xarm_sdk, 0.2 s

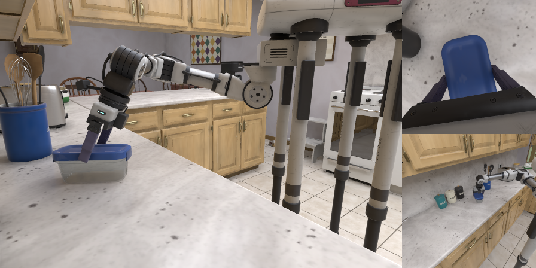R 648 434 71, 41 15 -90, 20 -98 -7, 97. Camera 299 982 266, 15 -96 -25, -99 -15 -1
arm.set_servo_cartesian([647.8, 434.2, 71.5, -175.6, -25.4, 9.5])
arm.set_gripper_position(749)

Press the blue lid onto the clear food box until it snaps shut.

arm.set_servo_cartesian([647.7, 434.7, 67.5, -178.9, -25.2, 10.9])
arm.set_gripper_position(696)
